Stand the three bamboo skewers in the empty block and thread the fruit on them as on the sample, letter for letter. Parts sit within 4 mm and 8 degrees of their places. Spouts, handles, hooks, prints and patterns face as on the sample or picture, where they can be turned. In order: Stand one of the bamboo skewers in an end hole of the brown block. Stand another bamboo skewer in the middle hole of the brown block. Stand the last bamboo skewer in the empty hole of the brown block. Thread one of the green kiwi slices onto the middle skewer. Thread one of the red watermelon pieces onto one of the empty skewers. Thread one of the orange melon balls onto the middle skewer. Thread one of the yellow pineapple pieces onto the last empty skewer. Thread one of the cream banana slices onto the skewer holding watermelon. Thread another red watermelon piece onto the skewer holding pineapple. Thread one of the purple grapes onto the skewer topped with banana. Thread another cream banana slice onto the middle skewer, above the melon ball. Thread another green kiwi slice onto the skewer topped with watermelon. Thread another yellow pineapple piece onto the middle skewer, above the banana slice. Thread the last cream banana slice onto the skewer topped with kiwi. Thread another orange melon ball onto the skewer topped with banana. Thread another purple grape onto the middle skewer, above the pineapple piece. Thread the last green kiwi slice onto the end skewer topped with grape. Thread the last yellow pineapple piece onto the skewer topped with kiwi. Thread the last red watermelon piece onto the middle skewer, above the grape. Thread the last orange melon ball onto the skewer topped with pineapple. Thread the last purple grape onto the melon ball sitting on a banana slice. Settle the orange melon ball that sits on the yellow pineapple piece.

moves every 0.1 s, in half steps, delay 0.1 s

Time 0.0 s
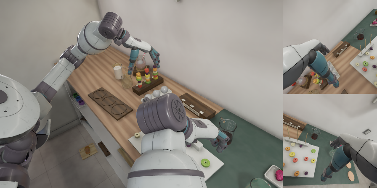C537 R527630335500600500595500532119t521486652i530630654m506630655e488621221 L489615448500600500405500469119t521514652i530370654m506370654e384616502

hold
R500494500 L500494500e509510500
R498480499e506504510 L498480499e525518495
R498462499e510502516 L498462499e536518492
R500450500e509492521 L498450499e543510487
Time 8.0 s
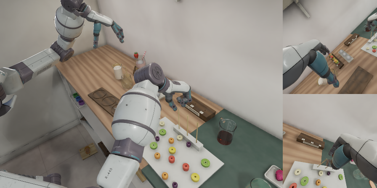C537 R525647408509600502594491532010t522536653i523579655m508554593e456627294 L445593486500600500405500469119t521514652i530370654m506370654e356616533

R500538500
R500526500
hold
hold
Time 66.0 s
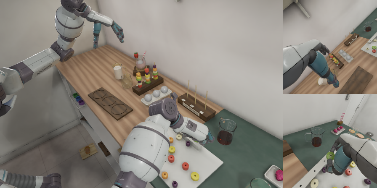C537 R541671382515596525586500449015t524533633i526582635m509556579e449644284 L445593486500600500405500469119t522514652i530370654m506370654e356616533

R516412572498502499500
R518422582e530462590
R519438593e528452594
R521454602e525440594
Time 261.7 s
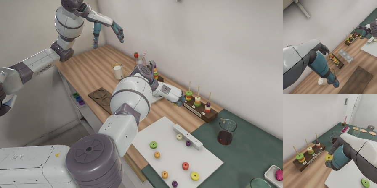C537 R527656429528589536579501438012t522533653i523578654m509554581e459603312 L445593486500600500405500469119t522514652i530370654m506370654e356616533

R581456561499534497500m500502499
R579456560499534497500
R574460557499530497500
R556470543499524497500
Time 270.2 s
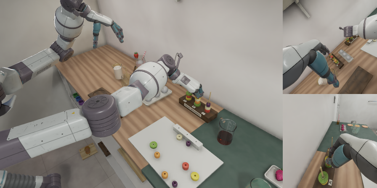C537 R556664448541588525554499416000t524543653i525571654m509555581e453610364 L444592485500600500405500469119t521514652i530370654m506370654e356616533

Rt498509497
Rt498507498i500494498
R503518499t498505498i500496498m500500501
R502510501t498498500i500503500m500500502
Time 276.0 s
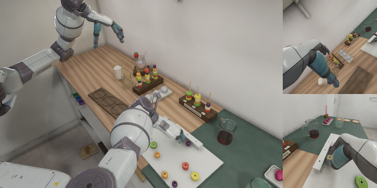C537 R524685397537589528560500420009t522537653i523579655m509554582e457616296 L445593486500600500405500469119t521514652i530370654m506370654e356616533

R513416541500502500500m500501498
R521406559t500510498i501491498m500502498
R525408572500504500500t500506499i501494498
R528412576t499491503i499507503m500499514
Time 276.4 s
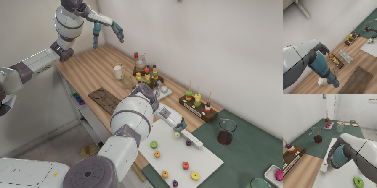C537 R526670404537589528560500420000t523547650i525569652m509555579e458609302 L444592485500600500405500469119t522514652i530370654m506370654e356616533

R528416580500502500500t499493503i499505503
R530422581498504499500t499497503i499503503
R521452559i500496501
R508482527t500506500i501494500
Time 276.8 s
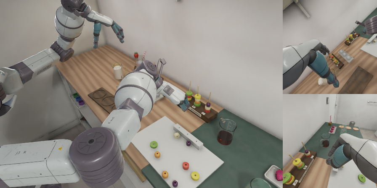C537 R532653420537589526557500418001t521542653i524573655m509554592e460601320 L445593486500600500405500469119t522514652i530370654m506370654e356616533

Rt500507500i501493500
hold
R498502495500502500500t500499500i500503500
R490512484500506500500t500494499i499507499
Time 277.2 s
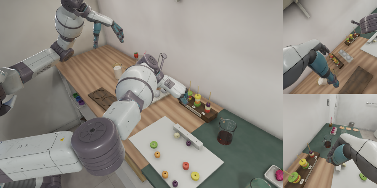C537 R533651423538589526557500418000t521549654i525567656m509554593e460600324 L445593486500600500405500469119t522514652i530370654m506370654e356616533

R480526465500514500500t500490500i498514501
R470544437500524500500t500488500i498512500
R462554421501530498500t500488500i499511500
R458562412501532498500t500490500i499508499e498506456
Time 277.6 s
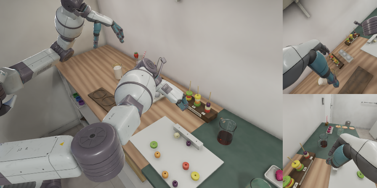C537 R530655416540589522549500413006t521540654i523578656m509554593e460603320 L445593486500600500405500469119t521514652i530370654m506370654e356616533

R459564420500530500500e497484467
R471556439499524502500t500497500e497476480
R479554462499516502500i500501500
R492548480
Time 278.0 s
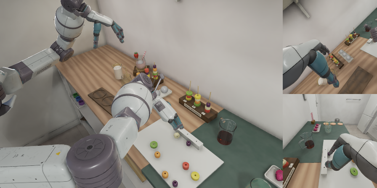C537 R522668400545588515531500405019t521531653i522586655m509554593e459602312 L445593485500600500405500469119t522514652i530370654m506370654e356616533

R495552488
R500550496499502502500
R498546499
R501534498
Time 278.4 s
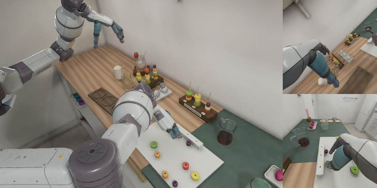C537 R521678397545588513527500404019t521531653i523586655m509554593e460607311 L445593486500600500405500469119t522514652i530370654m506370654e356616533

R501524494
R503510490
R502500488
R503492486
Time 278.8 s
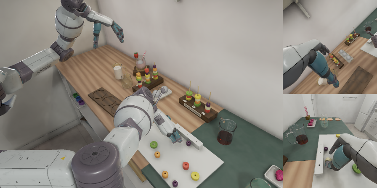C537 R521683396545588512527500404019t521531653i523586655m509554593e460609311 L445593486500600500405500469119t521514652i530370654m506370654e356616533

R504492488
R504494488
R502496488
R500494487
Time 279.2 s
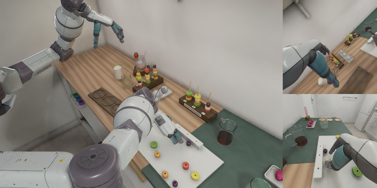C537 R522682393545588512527500404019t521531653i523586655m509554593e459608308 L445593486500600500405500469119t521514652i530370654m506370654e356616533

R494488490
R478480500
R464474508e499480497
R460472511e499464502
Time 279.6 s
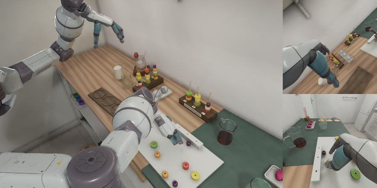C537 R520679392545588513527500404019t521531653i523586655m509554593e459607306 L445593486500600500405500469119t522514652i530370654m506370654e356616533

R466476509e499456511
R481486506e499472506
Re499488502
hold
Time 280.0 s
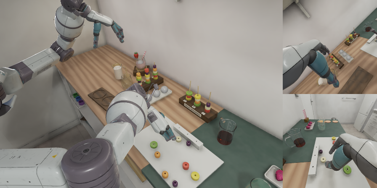C537 R514674394546588513527500404019t521530653i523586655m509554593e459600307 L444592486500600500405500469119t521514652i530370654m506370654e356616533

hold
hold
hold
R499498502
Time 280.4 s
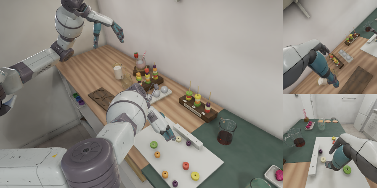C537 R514675394545588513527500404019t521531653i523586655m509554593e459600307 L445593486500600500405500469119t522514652i530370654m506370654e356616533

hold
hold
R502502501
R513508500500496500500
R527516501500492500500
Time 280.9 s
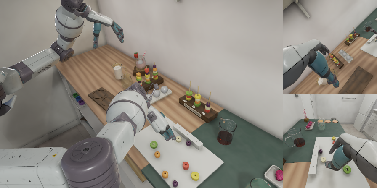C537 R514675394545588512527500404019t521531653i523586655m509554593e459600307 L445593486500600500405500469119t521514652i530370654m506370654e356616533

R536524501500488500500
R536530501498486499500
R528534499
R515534501501496498500
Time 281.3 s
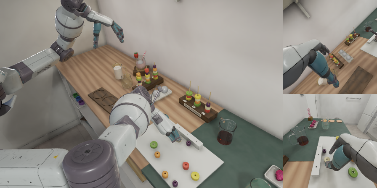C537 R520679394544589515534499406019t521530653i523586655m509554593e459602307 L445593486500600500405500469119t521514652i530370654m506370654e356616533

R504530502
R500524500
R500514500500500500500
hold
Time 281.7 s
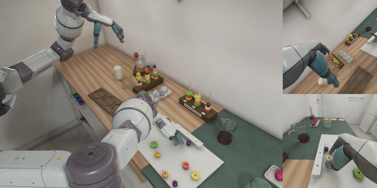C537 R522685394544588516536499407019t521530653i523586655m509554593e459605307 L445593486500600500405500469119t521514652i530370654m506370654e356616533

R500504500
hold
Rt499502500i500498500
Rt499505500i500495500
R501502498i500495500
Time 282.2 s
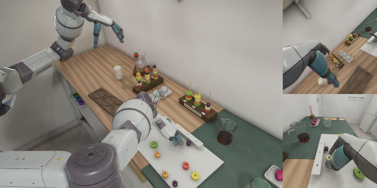C537 R522686394544588516536500407018t522531653i523585655m509554593e459606307 L444593486500600500405500469119t521514652i530370654m506370654e356616533

Rt499505500i500494500
Rt499505500i501494500
R500502500t500505500i501494500
Rt500505499i501495499
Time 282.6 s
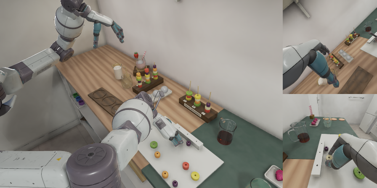C537 R522686394544588516536500407011t522535654i523579655m509554593e459606307 L444593486500600500405500469119t521514652i530370654m506370654e356616533

R498498499t500514496i502487496m500500497
R497490496t502523492i504478492m500499496
R496480495t502523492
R495470497t502515495i502485495m500500496
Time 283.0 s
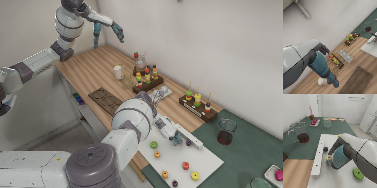C537 R521684394544588516536499407008t521537653i524578655m509554590e459605307 L445593486500600500405500469119t521514652i530370654m506370654e356616533

R498460504t502510497i500490497m500500496
R504450514m500500496
R515442540500496500500m500500496
R526440568500492500500t503512497m500500496
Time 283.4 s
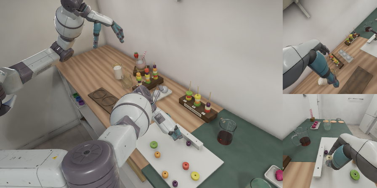C537 R522676395544588516536499407009t521536653i523578655m509554586e459601306 L445593486500600500405500469119t521514652i530370654m506370654e356616533

R533442587500490500500e504472574
R536448596500492500500t503513497i502489497m500500496e502474587
R537452596500492500500t502516496i502486496m500501497
R537452596500490500500t503518495i503484495
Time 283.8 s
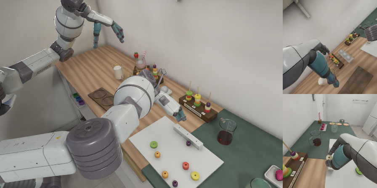C537 R528664413542589519541499409009t522536653i524578655m509554581e459596320 L445593486500600500405500469119t522514652i530370654m506370654e356616533

R537452596501490498500t503521494i503481494m500502498
R539450597501490498500t503523493i503479492
R539452597501490498500t504525492i504477491
R537452596501490498500
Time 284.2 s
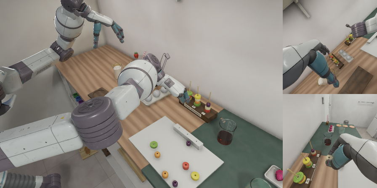C537 R536655433540589521547499412009t522537653i523577654m509556578e458593339 L445593486500600500405500469119t522514652i530370654m506370654e356616533

R536454596502490496500
R536456591502490496500
R528466571500492496500
R520476549
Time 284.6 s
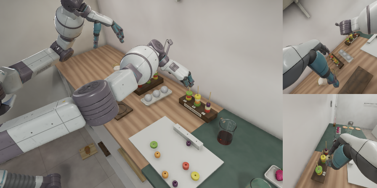C537 R544645454539589524554499416009t522536653i525577654m509556578e452592364 L445593486500600500405500469119t521514652i530370654m506370654e356616533

R510488523501498498500
Rt504523493i501481493
Rt504520494i501483494
Rt504513496i500490497m500500499
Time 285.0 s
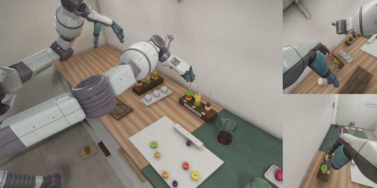C537 R545643457539589525554499416010t522536653i524577654m509556578e450592368 L445593486500600500405500469119t521514652i530370654m506370654e356616533

R500500500501500498500t503512497i501492498
hold
R507502508504500502500m500500501
R518504521511500506500
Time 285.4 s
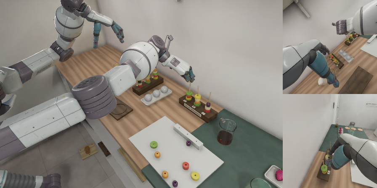C537 R545643457540588525554500416010t523537653i523578655m509556578e450592367 L445593486500600500405500469119t521514652i530370654m506370654e356616533

R524508528510500507500
R518510525t502513496i502487496
R510512516502500501500t501516496i502484496e491524525
R503510506t502518495i503482494e502524510
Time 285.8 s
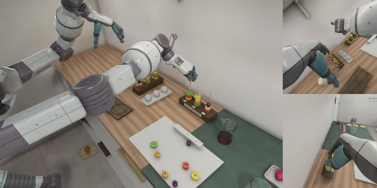C537 R549645462536589530554506416010t523537653i523578655m509556579e447595375 L445593486500600500405500469119t522514652i530370654m506370654e356616533

R502512501t501512497i502488497m500500499
R501510498t501511497i501490497
R500512500
R500512500
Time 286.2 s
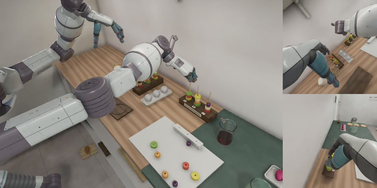C537 R549647462536588530554506416010t523537653i523578655m509556578e448599376 L445592485500600500405500469119t521514652i530370654m506370654e356616533

Rt501512497i502488497m500500501
R500508500t501515496i502485496
Rt502517495i503483495
Rt502520494i503481493
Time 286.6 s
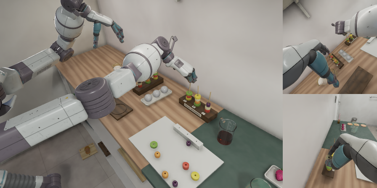C537 R549648462537588530554506416010t523537653i523578655m509556578e448599375 L444593486500600500405500469119t521514652i530370654m506370654e356616533

Rt502522493i504478492
R502506501t502525492i504476491
R502508501i504477492
R500510500
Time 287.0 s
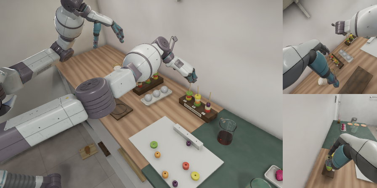C537 R549648462537588530554506416009t523537653i524577654m509556579e448599375 L444593486500600500405500469119t521514652i530370654m506370654e356616533

R500510500
R500510500
R502510501
hold
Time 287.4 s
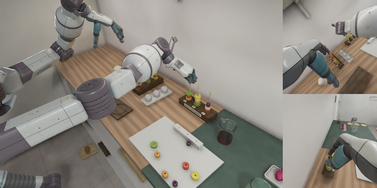C537 R549649462537588530554506416009t523537653i524577654m509556579e448600375 L444593486500600500405500469119t521514652i530370654m506370654e356616533

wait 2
R500502500t501513497i502488497
R502500501t501500500i500499500
R502498501t500499500i500501500
R501498503
Rt500500499i500501500
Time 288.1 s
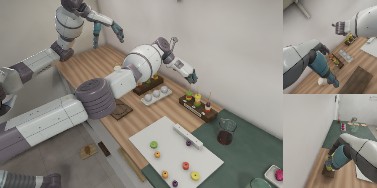C537 R549649462536588530554506416012t523535653i524579655m509556579e448600375 L445593486500600500405500469119t522514652i530370654m506370654e356616533

R499496502t500499500
R498484504t500496500i499503500
R495472506i499503499
R495476504i499503500m500499504
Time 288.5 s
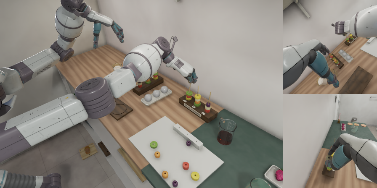C537 R549648463536588530554506416014t523534653i524580655m509556579e447599376 L445593486500600500405500469119t521514652i530370654m506370654e356616533

Rt499499500i500503500m500498509
Rm500498509
Ri500501500m500498506
Rt499500500m500499504
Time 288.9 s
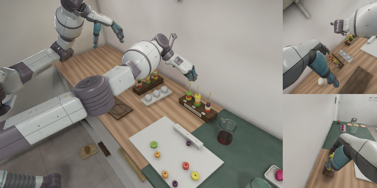C537 R549645463536588530554506416018t522531653i523584655m509554586e447598377 L444593486500600500405500469119t521514652i530370654m506370654e356616533

Rm500500503
R501500498t499503500i500497500m500501504
R505500496t499507500i500494500
Rt500510500i501491500
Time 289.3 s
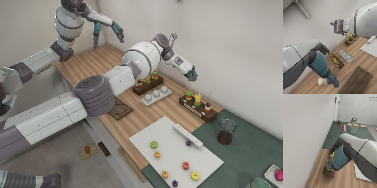C537 R549645463536588530554506416017t522531653i523584655m509553591e447598377 L445593486500600500405500469119t521514652i530370654m506370654e356616533

R502500496t500505500i500495500
R500502500t501506499i501493499m500500499
R500504500t500499500i500499500m500500501
R500510500t500502500i501497500
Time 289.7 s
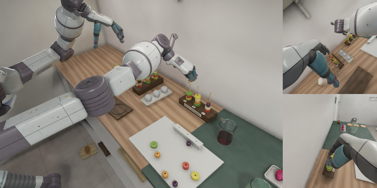C537 R549645463536588530554506416005t522540653i524576655m509554592e447598376 L445593486500600500405500469119t521514652i530370654m506370654e356616533

R500516500t499502501i500498501
R500520500t500503500
R500522500t501506498i501494498m500500499
R500520500t501516495i502484495m500500496
